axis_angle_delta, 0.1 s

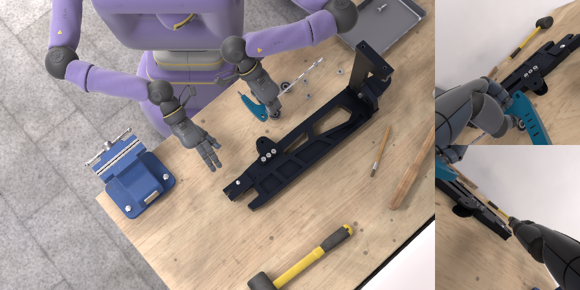R 612 122 42, 29 22 -93, 76 54 37, 22, tips 51 88 63, 26 125 90, 7 125 90. L 494 297 88, 1 11 -99, -66 -74 -9, 11, tips 17 -25 105, 26 -51 106, 7 -51 106. Camera 1175 323 1672, -33 -9 -94, -4 100 -8

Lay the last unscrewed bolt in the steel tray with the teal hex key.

right position: -3.3 -2.5 1.1; rotation: -0.40 0.91 0.04 0.3; gripper: 2.5; thumb: 0.0 0.1 0.0; index: 0.0 0.3 -0.4; middle: 0.0 0.3 -0.4
left position: -3.5 0.9 -0.1; rotation: -0.70 0.71 0.01 4.4; gripper: 0.0; thumb: 0.5 -3.6 -1.7; index: 0.0 2.5 -1.5; middle: 0.0 1.6 -0.9
